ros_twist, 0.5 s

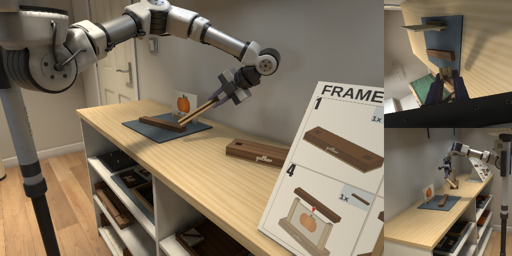R 701 180 146, -48 62 -62, 42 -46 -78, 19. Base. Camera 395 -586 327, 27 91 -32, 96 -28 0

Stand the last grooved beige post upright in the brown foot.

twist: {linear: {x: 0.034, y: -0.083, z: 0.043}, angular: {x: 0.45, y: -0.67, z: 0.81}}
gripper: {position: 0.000}
cmd_vel: {linear: {x: 0.000, y: 0.000}, angular: {z: 0.000}}
